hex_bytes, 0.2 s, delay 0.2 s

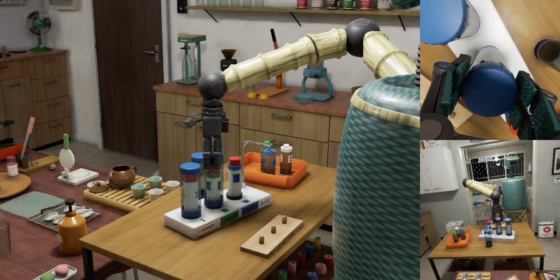R 3 533 1520, -1 100 0, 8 0 100, 60. Base. Camera 1616, 0 29 96, 100 1 0

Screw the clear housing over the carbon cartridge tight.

80B80380280E7F3D1D8D0800800800
